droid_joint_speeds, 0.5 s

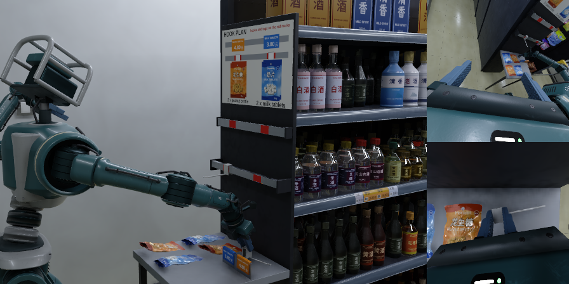R joints 76 38 -99 70 70 -42 -151, 642 -239 48, 48 12 -87, 24 -97 0, 20. L joints 107 133 -53 112 -39 91 -11, 184 466 484, 76 -43 -49, -32 -90 29, 110. Torso joints 387. Base. Camera -232 -1504 649, 50 85 -15, 86 -50 0

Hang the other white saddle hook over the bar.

[0.15, 0.10, 0.03, 0.36, -0.34, -0.43, 0.90, 0.86, 0.00, 0.00, 0.00, 0.00, 0.00, 0.00, 0.00, 0.00, 0.000, 0.000, 0.000, 0.000]
